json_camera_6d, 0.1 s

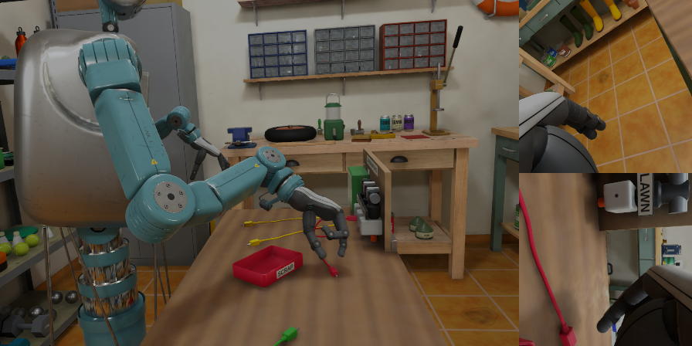R 143 156 830, 14 87 -47, 99 -8 14, 12, tips 15 28 124, 15 66 126, 6 43 74. L -171 12 1427, -4 99 16, -95 1 -31, 96, tips 15 12 123, 21 -106 124, 4 -106 125. Base. Camera 371, -6 -98 -20
{"right": {"position": [0.143, 0.156, 0.830], "rotation": [-0.085, 0.486, 0.870, 0.987, -0.079, 0.140], "gripper": 0.012, "thumb": [0.015, 0.028, 0.124], "index": [0.015, 0.066, 0.126], "middle": [0.006, 0.043, 0.074]}, "left": {"position": [-0.171, 0.012, 1.427], "rotation": [0.303, 0.169, -0.938, -0.952, 0.009, -0.306], "gripper": 0.096, "thumb": [0.015, 0.012, 0.123], "index": [0.021, -0.106, 0.124], "middle": [0.004, -0.106, 0.125]}, "base": [0.000, 0.000, 0.000]}

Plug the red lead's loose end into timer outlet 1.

{"right": {"position": [0.145, 0.177, 0.834], "rotation": [-0.065, 0.480, 0.875, 0.989, -0.086, 0.121], "gripper": 0.012, "thumb": [0.015, 0.028, 0.124], "index": [0.015, 0.066, 0.126], "middle": [0.006, 0.043, 0.074]}, "left": {"position": [-0.171, 0.012, 1.427], "rotation": [0.303, 0.169, -0.938, -0.952, 0.009, -0.306], "gripper": 0.096, "thumb": [0.015, 0.012, 0.123], "index": [0.021, -0.106, 0.124], "middle": [0.004, -0.106, 0.125]}, "base": [0.000, 0.000, 0.000]}
